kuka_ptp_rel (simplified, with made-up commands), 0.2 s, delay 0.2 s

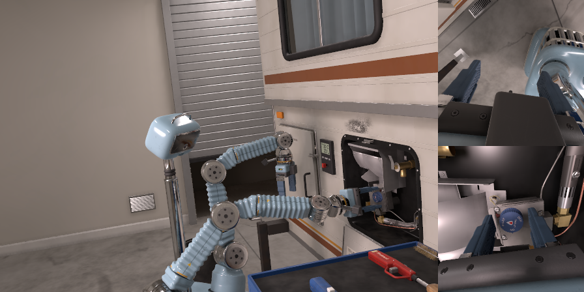R joints -63 54 -34 65 -45 -17 -47, 618 331 860, 66 75 0, 15 -14 -98, 53. L joints 57 -25 18 90 -8 101 -42, 233 432 837, 0 0 -100, 0 -100 0, 94. Torso joints 188. Camera 1019 -1194 1320, -56 82 -14, 83 55 -11

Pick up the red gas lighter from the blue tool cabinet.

R: PTP_REL {A1 -4.42, A2 -4.15, A3 -4.35, A4 9.33, A5 4.77, A6 -3.92, A7 -4.37}
